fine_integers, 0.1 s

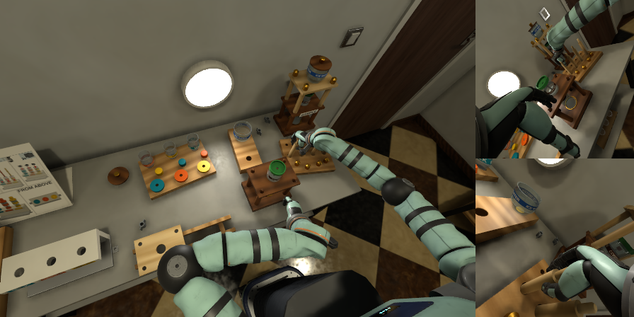R 684 -215 122, 0 -1 -100, 100 0 0, 16, tips 13 24 104, 20 52 105, 5 53 104. L 376 30 273, 0 0 -100, -94 34 0, 77, tips 13 6 105, 20 -84 105, 5 -85 105. Base. Camera 279 295 965, 44 -24 -87, -36 -93 7
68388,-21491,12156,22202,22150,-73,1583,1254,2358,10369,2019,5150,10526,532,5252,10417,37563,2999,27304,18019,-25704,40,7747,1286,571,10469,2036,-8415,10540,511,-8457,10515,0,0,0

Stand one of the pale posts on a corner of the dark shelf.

68385,-21482,12172,22204,22153,-70,103,1343,3306,10188,1920,4581,10367,527,4999,10331,37553,3008,27308,18023,-25708,32,7718,1292,488,10473,2028,-8363,10542,506,-8475,10514,-6,8,-1
